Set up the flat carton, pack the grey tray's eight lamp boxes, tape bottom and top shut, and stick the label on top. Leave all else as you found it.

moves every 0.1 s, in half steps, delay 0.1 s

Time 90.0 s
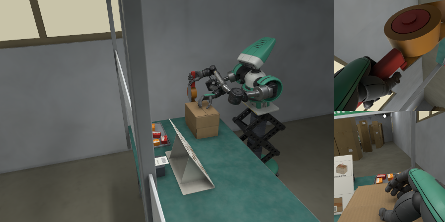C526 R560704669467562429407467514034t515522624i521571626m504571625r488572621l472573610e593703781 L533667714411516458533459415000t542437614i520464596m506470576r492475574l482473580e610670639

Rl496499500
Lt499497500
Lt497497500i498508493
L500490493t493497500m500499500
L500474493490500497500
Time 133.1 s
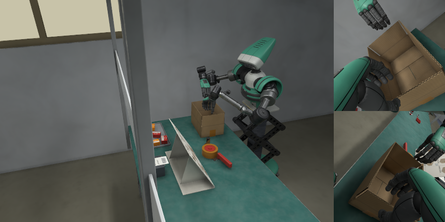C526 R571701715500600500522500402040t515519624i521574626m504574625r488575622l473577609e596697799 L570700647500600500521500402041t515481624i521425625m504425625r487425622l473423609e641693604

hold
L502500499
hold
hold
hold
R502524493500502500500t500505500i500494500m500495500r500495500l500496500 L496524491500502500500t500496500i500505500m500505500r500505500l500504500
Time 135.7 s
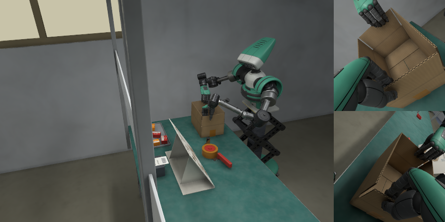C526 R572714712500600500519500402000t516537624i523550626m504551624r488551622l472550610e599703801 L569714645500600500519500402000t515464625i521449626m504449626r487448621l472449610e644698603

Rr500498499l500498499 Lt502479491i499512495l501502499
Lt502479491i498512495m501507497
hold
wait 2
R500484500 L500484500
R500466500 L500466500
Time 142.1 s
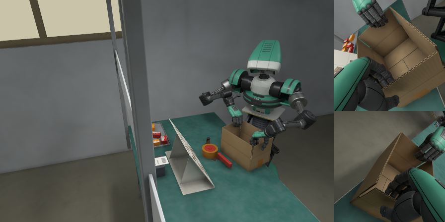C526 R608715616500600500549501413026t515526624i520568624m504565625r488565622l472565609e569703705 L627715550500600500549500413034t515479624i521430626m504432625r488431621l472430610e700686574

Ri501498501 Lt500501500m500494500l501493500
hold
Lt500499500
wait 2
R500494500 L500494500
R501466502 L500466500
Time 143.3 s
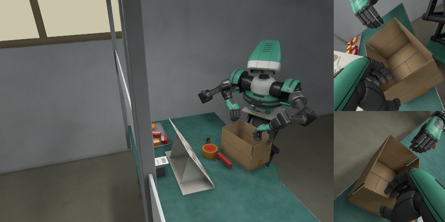C526 R599702619500600500538500408024t515527624i521566625m504566625r487567622l473569609e566698708 L634701543500600500549500413040t515481624i521426626m504426625r488425621l473423610e700679573

R384536541500548500500 L556508444500498500500
R382538542500548500500
R382538542500548500500 L502500499
R382536542500550500500
R382538542500548500500
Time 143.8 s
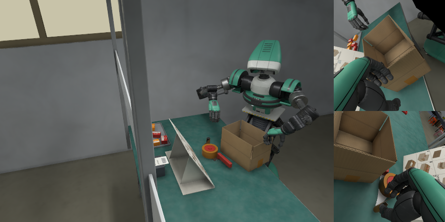C526 R569712629501600500496500400024t515527624i521566625m504566625r487567622l473569609e565699730 L641702536500600500550500413040t515481624i521426626m504426625r488425621l473423610e701678572

R384538541501548502500
R384536541501548502500e506486548
R382536542500548500500
R382538542498548501500
R382538542500550503500
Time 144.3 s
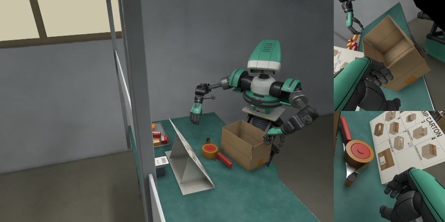C526 R539722640501600500454500411024t515527624i521566625m504566625r487567622l473569609e567696741 L641702536500600500550500413040t515481624i521426626m504426625r488425621l473423610e701678572

R383536540501550502500
R383536540500548500500
R383538540500548500500
R384538541501548502500
R383536540500550503500
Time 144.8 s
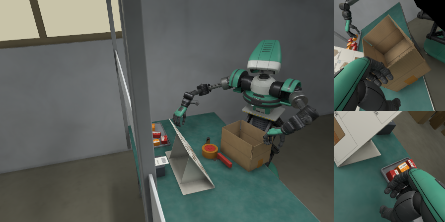C526 R508731651501600500421501439024t515527624i521566625m504566625r487567622l473569609e567698739 L641702536500600500550500413040t515481624i521426626m504426625r488425621l473423610e701678572

R383536540500550503500
R383538540501548502500
R392536535501544502500
R431522521501530502500
hold
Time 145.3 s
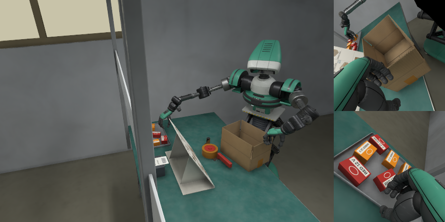C526 R481740660501600500404501473024t515527624i521566625m504566625r487567622l473569609e565699726 L641702536500600500550500413040t515481624i521426626m504426625r488425621l473423610e701678572

R499498498500502503500
hold
hold
hold
hold
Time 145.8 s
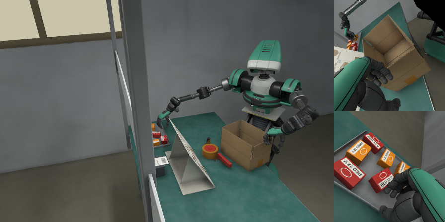C526 R481740660500600500404500474024t515527624i521566625m504566625r487567622l473569609e565699726 L641702536500600500550500413040t515481624i521426626m504426625r488425621l473423610e701678572

hold
R500498497
hold
hold
hold
R497506510503502488500
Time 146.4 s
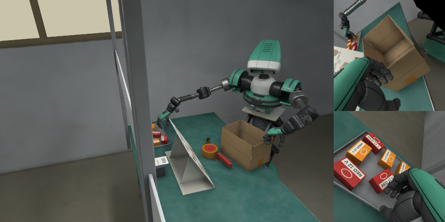C526 R481740660500600500404500474024t515527624i521566625m504566625r487567622l473569609e565699725 L641702536500600500550500413040t515481624i521426626m504426625r488425621l473423610e701678572

R494512519507504475500
R494520522509504471500
R497526520507502475500
R500532513504502485500
R499536506
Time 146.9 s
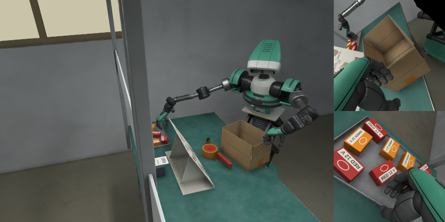C526 R480745664519598505405520476024t515527624i521566625m504566625r487567622l473569609e564695716 L641702536500600500550500413040t515481624i521426626m504426625r488425621l473423610e701678572

R500538500
R500536500500500500500
R500522500
hold
R501504502
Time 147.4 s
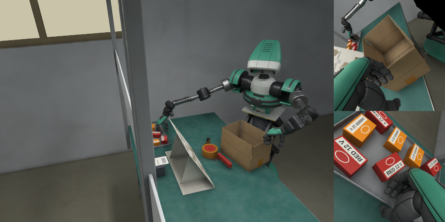C526 R480752664520598505405521477024t515527624i521565625m504566625r487567622l473569609e565697714 L641702536500600500550500413040t515481624i521426626m504426625r488425621l473423610e701678572

hold
Rt500502500i500498500m500498500r500497500l500497500
Rt500504500i500496500m500495500r500494500l500495500
Rt500504500
Rt500504500i500496500m500495500r500494500l500495500
Rt500503500i500497500m500495500r500494500l500495500
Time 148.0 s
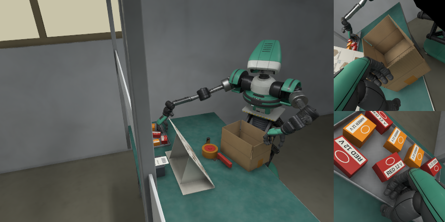C526 R480752664520598505405521477016t515531624i521561625m504562625r487561622l473564609e565697714 L641702536500600500550500413040t515481624i521426626m504426625r488425621l473423610e701678572

Rt500503500i500497500m500495500r500494500l500495500
Rt499504500i500497500m500495500r500494500l500495500
Ri500497500m500495500r500494500l500495500
Rt500499500i500497501m500495500l500495500
Ri500497501m500495500l500496500
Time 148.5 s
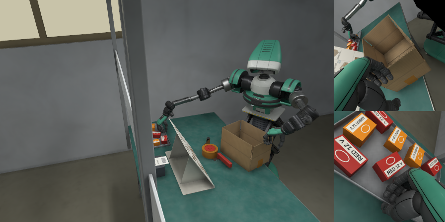C526 R480752665520598505405521477006t515534624i521556625m504554625r487552622l473557609e565697714 L641702536500600500550500413040t515481624i521426626m504426625r488425621l473423610e701678572

R500500500t500499500i500496500
Rt500507499i500497499
Rt502521493i499491496m501496497r500497500l500496500
Rt504532486i499486493m501492495
Rt505534482i499485492m501491494r501494497
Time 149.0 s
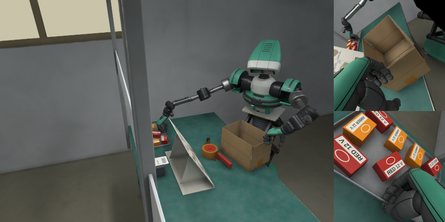C526 R481753665520598505405521477000t515536624i521550624m504551625r487550622l473552610e565697714 L641702536500600500550500413040t515481624i521426626m504426625r488425621l473423610e701678572

Rm501490495r502492496l500498500
Rt504533483
Rr502494497
Rr501494497
R503498500
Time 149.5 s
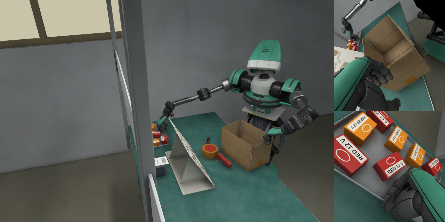C526 R481753665520598505405521476000t515537624i518549623m505550625r488549622l473549610e565697714 L641702536500600500550500413040t515481624i521426626m504426625r488425621l473423610e701678572

R517498503
R534498505e502514550
R549498509
R560498510
R568498512
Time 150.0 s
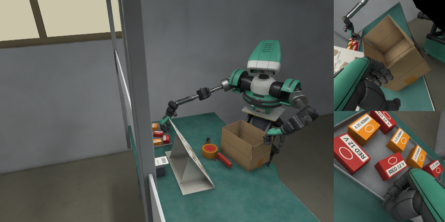C526 R489753666520598505405520477000t515538623i518550623m505550625r487549622l473549610e566701727 L641702536500600500550500413040t515481624i521426626m504426625r488425621l473423610e701678572

R576498511t504532484i502484493m499489494
R580498511
R581498512
R581498512i501482491m503492496
R581500512
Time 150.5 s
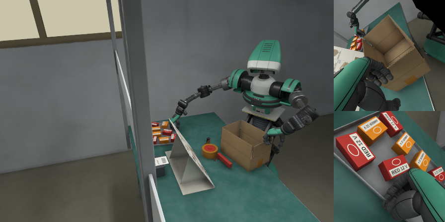C526 R509753669519598505405520477000t516539623i519551624m502549625r488546621l473549610e570702744 L641702536500600500550500413040t515481624i521426626m504426625r488425621l473423610e701678572

R582500509
R580500511t501531484i498483491r500499500
R580500511
R580500511
R582500509e507470532
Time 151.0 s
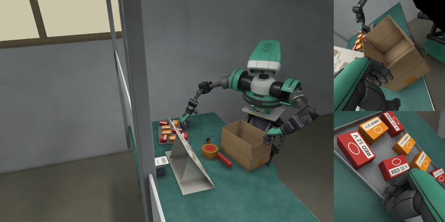C526 R529753671519598505405520477000t518538623i522551624m504549625r488546621l473549610e573697756 L641702536500600500550500413040t515481624i521426626m504426625r488425621l473423610e701678572

R579500509
R569500509t499531484i497483492m501492495
R559500509
R553500508
R545500507
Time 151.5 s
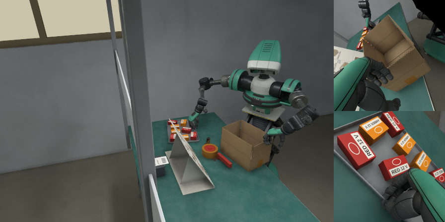C526 R545753674520598505405520477000t517539623i521552625m504549624r487546621l473549610e574691761 L641702536500600500550500413040t515481624i521426626m504426625r488425621l473423610e701678572

R528500504t499531484i498481490r501498499
hold
R503500500
hold
Rt498531484i498482491m501492496r500499500
Re504514499
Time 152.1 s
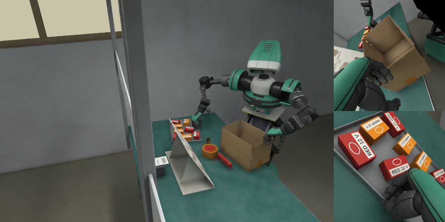C526 R549753674520598505405521477000t517539623i521552625m504549624r488546621l473549610e575689762 L641702536500600500550500413040t515481624i521426626m504426625r488425621l473423610e701678572

Re510530500
Ri499481490e516542501
Re519550499
Re524558495
Re528568491
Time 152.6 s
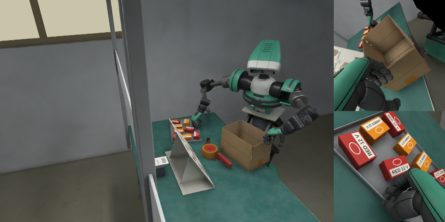C526 R549753674520598505405521477000t517539623i521552625m505549625r488546621l473549610e577697762 L641702536500600500550500413040t515481624i521426626m504426625r488425621l473423610e701678572

Re532566489 Le504494499
R500498503
hold
hold
hold
Rt499527488i498483492
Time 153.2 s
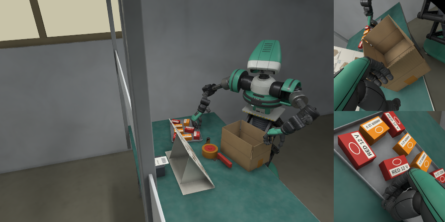C526 R550753674520598505405521477000t517538624i521551625m505549625r488546621l473549610e583708761 L641702536500600500550500413040t515481624i521426626m504426625r488425621l473423610e701677572

Rt498513495i499492497m500497498
Rt500500499i501500500m500501500r500501500
Rt500499500i501501500l500501500
Rt500499500i500502500m500502500r500502500l500502500
Rt499499500i500502500m500503500r500503500l500503500
Rt499497500i500504500m500504500r500505500l500505500
R500500500t498493500i500509500m500511501r500513501l500511500
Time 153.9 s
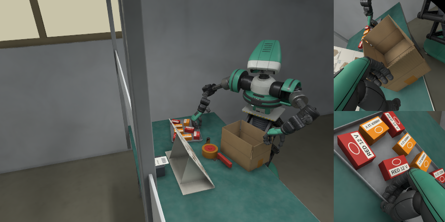C526 R550752674520598505405521477004t517534624i522555625m505553625r488549621l473552610e583708761 L641702536500600500550500413040t515481624i521426626m504426625r488425621l473423610e701677572

Rr500511500l500511500
Rt499497500m500508500r500508500
Rt499500500i499504501m499504500r500506500l499506500
R500498500i499503501m499503500
R500494500i499504501m499501500
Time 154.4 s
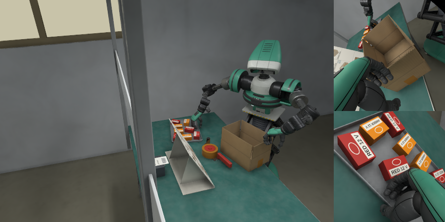C526 R550752674520598505405521477018t515530624i521562625m504563625r488562621l472565610e583708761 L641702536500600500550500413040t515481624i521426626m504426625r488425621l473423610e701677572

R500478500
R500456500i500501500
R500438500i501499500
R500430500
R500430500
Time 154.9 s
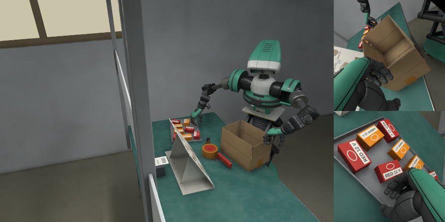C526 R549741674520598505405521477019t515530624i521564625m504564625r488563621l472566610e580705760 L641702536500600500550500413040t515481624i521426626m504426625r488425621l473423610e701677572

R501434502i500499500
R501452502
hold
R500496500
hold
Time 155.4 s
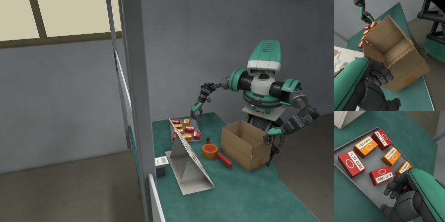C526 R549731674520598505405521477019t515530624i521563625m504564625r488563621l472566610e578703759 L641702536500600500550500413040t515481624i521426626m504426625r488425621l473423610e701677572

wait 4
R501500502
hold
hold
R488508491495480504500t500499500i500502500m500502500r500502500l500502500
R477516485492458506500t500493500i500508500m500507500r500508500l500508500
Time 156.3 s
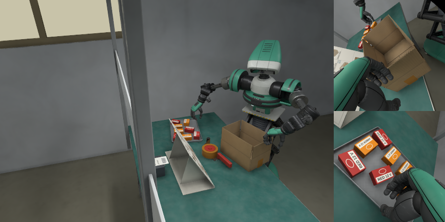C526 R549732674520598505406520472019t515530624i521563625m504564625r488564621l472566610e578703759 L641702536500600500550500413040t515481624i521426626m504426625r488425621l473423610e701677572

R471520481489448506500t500487500i500513500m500513500r500513500l500511500
R470520480488446507500t500483500i500517500m500516500r500515500l500513500
R472522479488446507500r500512500l501510499
R473522480488446507500l500508499
R471520481485446506500
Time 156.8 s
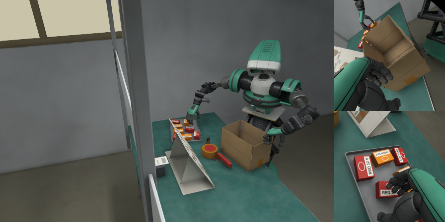C526 R542738669513599504429512431055t515512624i521582625m504581625r488582621l473582609e581703763 L641702536500600500550500413040t515481624i521426626m504426625r488425621l473423610e701677572

R470520480485446506500
R470522480488448507500
R473520480488452507500
R483512487491468504500
R494504495
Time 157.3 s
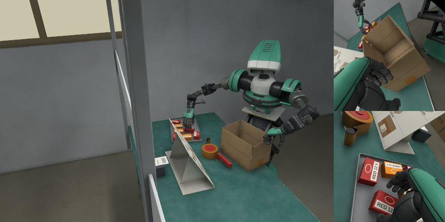C526 R535742664508600498462501408056t515511624i521582625m504582625r488582621l472584609e580705760 L641702536500600500550500413040t515481624i521426626m504426625r488425621l473423610e701677572

R499500498498498501500
hold
hold
R501534502500502500500t500504500i500497500m500498500r500497500l500496500
R500564500t500506500i500495500m500495500r500495500l500493500
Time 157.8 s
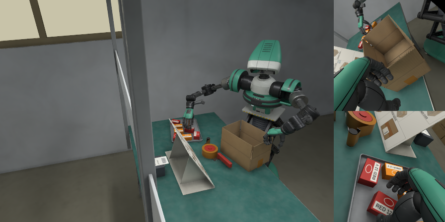C526 R534743664508600497464500407056t515511624i521582625m504582625r488582621l472584609e580706759 L641702536500600500550500413040t515481624i521426626m504426625r488425621l473423610e701677572

R500554500502502499500t500506500
R500520500500502500500t500505500i500495500m500495500r500495500l500493500
Rt500504500i500495500m500495500r500495500l500493500
Ri500495500r500495500l500494500
Rt500499500i500499500m501500500r500495500l500498500
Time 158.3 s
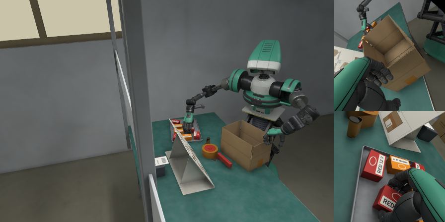C526 R535752664508600497463500407043t515517624i521575625m504575625r488575622l472573609e582709759 L641702536500600500550500413040t515481624i521426626m504426625r488425621l473423610e701677572

Rt500506500i500498500m501500500
Rt500512498i500496499m500499499r500499500
Rt501516497i500493498m500497499r500498499
Rt500514497r500497499
Rt500514498i499491499m500495500l500498500e487472510
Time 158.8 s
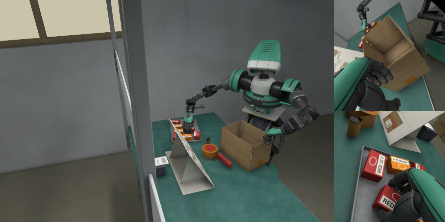C526 R535752664508600497463500407040t516519624i521575625m504574625r488573622l472573609e582709759 L641702536500600500550500413040t515481624i521426626m504426625r488425621l473423610e701677572

R502498499e475442516
Re472430516
Re476432511
R500500500e478440504
Re482448503
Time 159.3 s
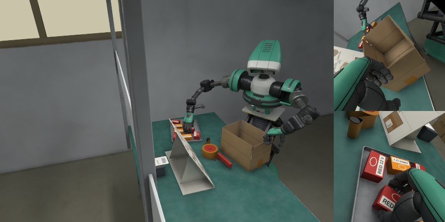C526 R535752664508600497462500407040t516518625i520574626m504573625r487572621l472571609e577697762 L641702536500600500550500413040t515481624i521426626m504426625r488425621l473423610e701677572

Re486456501
Re489464498
R500498500500498500500e492470499
Re493474498
Rt499515497
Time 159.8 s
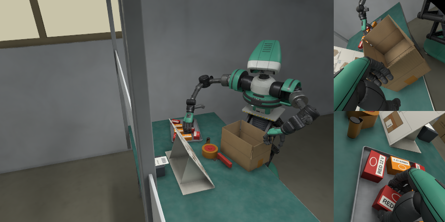C526 R534752664508600497463500407040t516518625i520574626m504573625r487572621l472571609e573685762 L641702536500600500550500413040t515481624i521426626m504426625r488425621l473423610e701677572

Re495482496
R503502500e494478499
Re494482495
hold
Re496482498
